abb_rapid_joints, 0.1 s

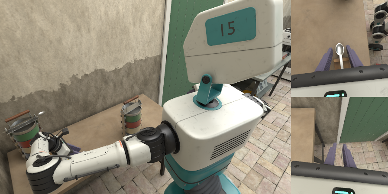R joints 12 60 -6 124 -135 77 33, 514 -360 154, 67 0 -75, 0 -100 0, 22. L joints 71 84 -95 77 -50 64 -93, 416 471 43, 19 -51 -84, -94 -34 0, 49. Torso joints 351. Base. Camera -259 423 831, 73 -38 -57, -45 -89 2
T_ROB_R: MoveAbsJ [11.7,59.5,-6.4,124.4,-135.0,76.6,33.0], vmax, fine, tool0;
T_ROB_R: g_MoveTo 21.8;
T_ROB_L: MoveAbsJ [71.2,84.2,-94.8,77.3,-50.0,64.0,-93.4], vmax, fine, tool0;
T_ROB_L: g_MoveTo 48.8;
Set_torso [350.8];
Set_base [0.0,0.0,0.0];

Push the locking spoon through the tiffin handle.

T_ROB_R: MoveAbsJ [11.7,59.5,-6.3,124.4,-135.0,76.6,33.0], vmax, fine, tool0;
T_ROB_L: MoveAbsJ [69.6,83.1,-95.3,77.2,-49.4,61.7,-94.0], vmax, fine, tool0;
Set_base [-0.2,0.0,0.0];
